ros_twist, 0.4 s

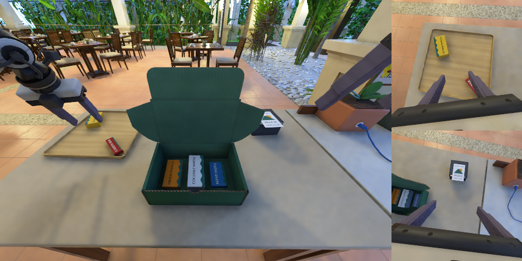R 438 -279 274, 35 6 -93, 18 -98 0, 128. L 492 471 116, 34 14 -93, 38 -92 0, 73. Base. Head 8 40. Camera 154 12 399, 76 11 -64, 14 -99 0

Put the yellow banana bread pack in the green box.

right_twist: {linear: {x: 0.000, y: 0.000, z: 0.000}, angular: {x: 0.00, y: 0.00, z: 0.00}}
right_gripper: {position: 0.128}
left_twist: {linear: {x: 0.157, y: 0.175, z: -0.032}, angular: {x: 0.01, y: -0.02, z: 0.15}}
left_gripper: {position: 0.078}
cmd_vel: {linear: {x: 0.000, y: 0.000}, angular: {z: 0.000}}
head: {pan: 0.00, tilt: 0.00}
